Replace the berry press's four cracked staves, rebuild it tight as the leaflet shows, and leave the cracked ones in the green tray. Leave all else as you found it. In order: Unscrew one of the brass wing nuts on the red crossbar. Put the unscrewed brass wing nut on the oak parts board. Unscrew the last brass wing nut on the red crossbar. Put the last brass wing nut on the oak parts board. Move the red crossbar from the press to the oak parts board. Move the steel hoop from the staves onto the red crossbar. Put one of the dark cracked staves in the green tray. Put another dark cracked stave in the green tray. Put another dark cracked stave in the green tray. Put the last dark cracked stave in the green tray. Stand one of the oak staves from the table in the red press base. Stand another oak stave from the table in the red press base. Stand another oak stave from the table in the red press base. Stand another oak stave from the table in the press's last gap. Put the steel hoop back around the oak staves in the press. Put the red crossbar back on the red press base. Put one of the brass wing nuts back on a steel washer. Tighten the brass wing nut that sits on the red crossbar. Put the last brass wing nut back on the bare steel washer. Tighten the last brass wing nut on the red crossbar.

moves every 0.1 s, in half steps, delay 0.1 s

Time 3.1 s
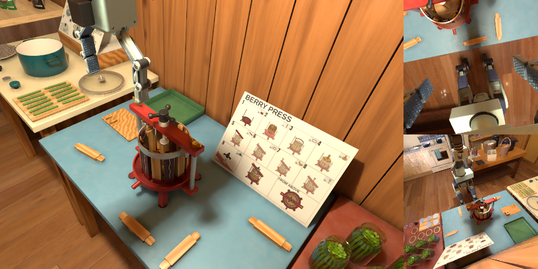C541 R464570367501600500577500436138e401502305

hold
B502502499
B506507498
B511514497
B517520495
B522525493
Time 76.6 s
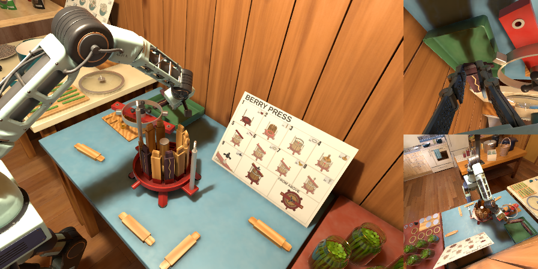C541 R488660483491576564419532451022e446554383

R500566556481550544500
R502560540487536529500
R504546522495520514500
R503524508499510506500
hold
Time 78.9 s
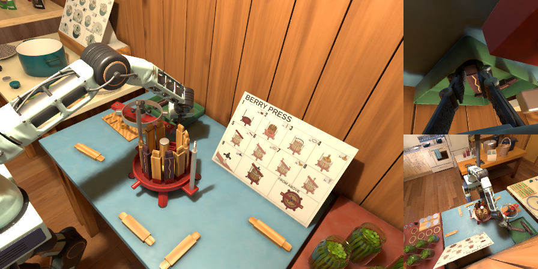C541 R488688493489579560402501480022e448579401

hold
hold
hold
hold
hold
R498480500
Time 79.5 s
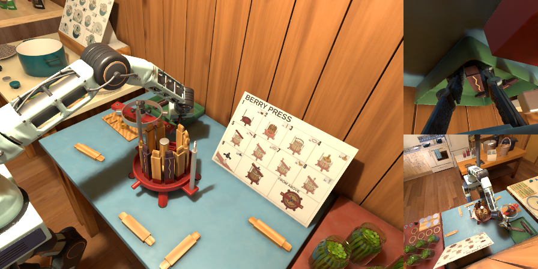C541 R488688493489580559402501480028e448579401

R496452498
R498426498
R501418492498500502500
R506406477491506507500
R508396457485512513500
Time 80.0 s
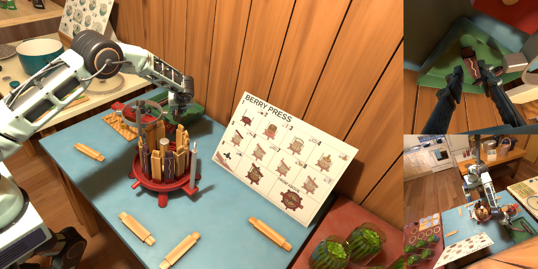C541 R488674492489580559402501480029e444569399

R508398439472520517500
R506412422460526520500
R501424410454530521500
R496432397449532523500
R491442391448534521500
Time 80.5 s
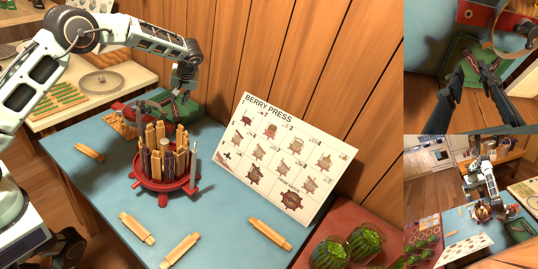C541 R489648474486592538401483503029e434555397

R483452386446536519500
R476460383446538517500
R471468385446536517500
R467476386444536517500
R465480386444534515500
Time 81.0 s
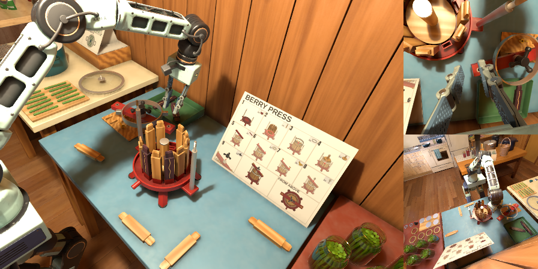C541 R484635443476597499414479546029e429551397

R463482388444528515500
R465486390446520517500
R468496398452508521500
R471502409460498522500
R479512434472494517500
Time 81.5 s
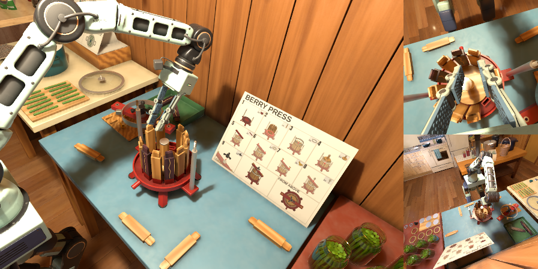C541 R475631413459583462429497570029e429554399

R486522460483496512500
R494516481
hold
hold
hold
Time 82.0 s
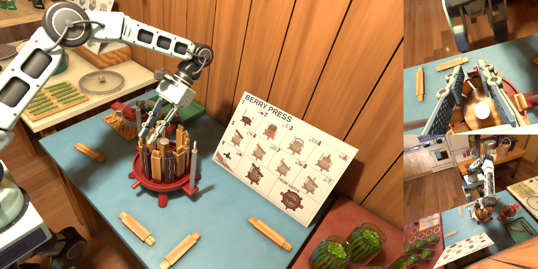C541 R471634403452572450427500569029e430557401

R500520500
R500538500
R500542502500498498500
R500534500
R500518500
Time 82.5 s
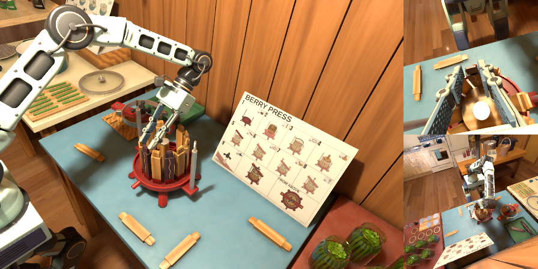C541 R472640403453572449427500568029e431559403

hold
hold
R500500500500500498481
hold
R500500500500500500500
